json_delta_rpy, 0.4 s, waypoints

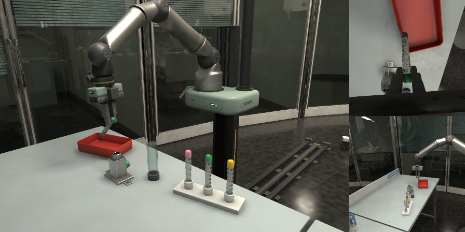R 668 73 153, -2 8 -100, -99 -17 0, 15. Camera 1100 844 425, -66 -69 -29, -72 70 -3

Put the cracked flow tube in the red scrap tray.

{"arm": {"position": {"x": -30.6, "y": -63.2, "z": -32.8}, "rotation": {"roll": -25.4, "pitch": -4.2, "yaw": 6.1}, "grip": 0.10}}
